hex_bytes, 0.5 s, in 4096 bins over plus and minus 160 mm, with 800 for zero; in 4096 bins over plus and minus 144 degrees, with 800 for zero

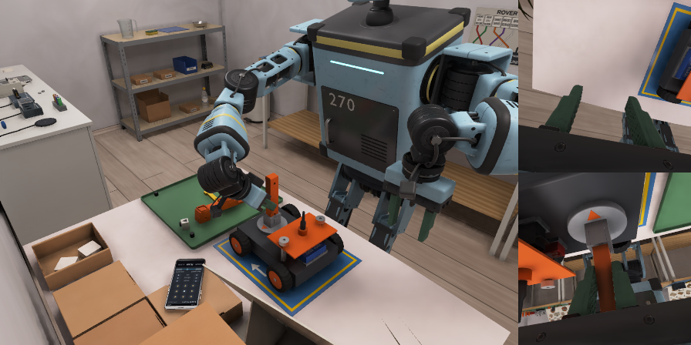R 14 568 788, 54 71 44, -63 0 77, 19. L 286 465 562, 0 100 -1, -66 1 75, 55. Base. Camera 1517, -1 51 86, 100 2 0

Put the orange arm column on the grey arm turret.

88D801891800800800FED800800800800800800812800800800
